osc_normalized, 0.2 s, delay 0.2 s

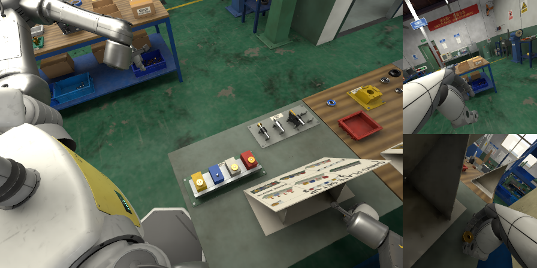R 681 -550 10, 0 0 -100, 97 -25 0, 22, tips 15 31 133, 26 69 135, 6 69 135, -11 43 69. L 499 420 360, 35 15 -93, -25 -94 -24, 33, tips 15 -26 134, 26 -75 135, 7 -75 135, -11 -43 71. Base. Camera 216 -300 880, 33 44 -84, 71 -70 -9

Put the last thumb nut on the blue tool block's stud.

[-0.009, -0.013, 0.066, 0.000, 0.000, 0.000, 0.87, 0.000, 0.000, 0.000, 0.000, 0.000, 0.000, 0.000, 0.000, 0.000, 0.000, 0.000, -0.011, 0.000, 0.000, 0.000, 0.000, 0.000, 0.000, 0.37, 0.000, 0.000, 0.000, 0.000, 0.000, 0.000, 0.000, 0.000, 0.000, 0.000, 0.000, 0.000, 0.000, 0.000, 0.000]
